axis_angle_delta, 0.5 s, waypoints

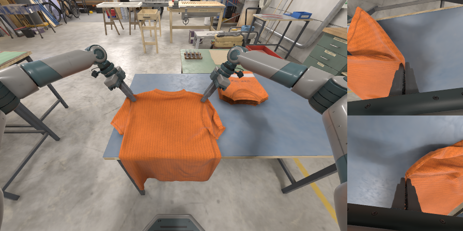R 705 -163 888, 0 42 -91, -100 -1 0, 3. L 705 219 890, 1 -42 -91, 100 1 0, 3. Base. Head 0 46. Camera 137 0 1346, 69 0 -72, 0 -100 0

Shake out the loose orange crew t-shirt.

right position: -0.1 0.0 0.1; gripper: 0.3
left position: 0.0 0.0 0.1; gripper: 0.0
base: 0.6 0.0 0.0
head: 0.0 -0.1
